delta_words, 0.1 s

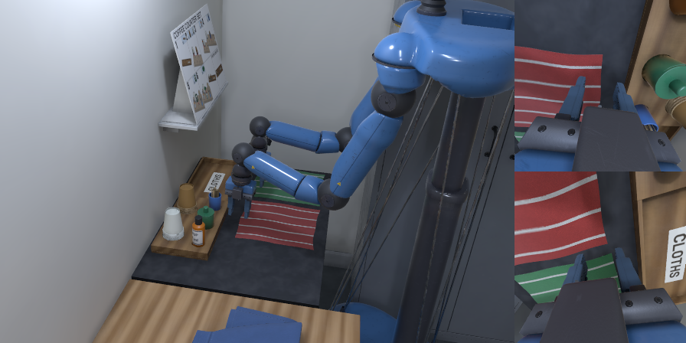R 33 1007 1723, -5 100 -2, -97 -4 25, 46. L -19 1013 1523, -4 100 0, -96 -4 27, 46. Base. Camera 1101, 2 49 87, 100 -4 0

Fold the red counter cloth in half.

R left 4 down 4 near 7 tipaway 1 ccw 3 tipright 1 L right 3 down 2 near 1 ccw 4 tipright 1 B500500500
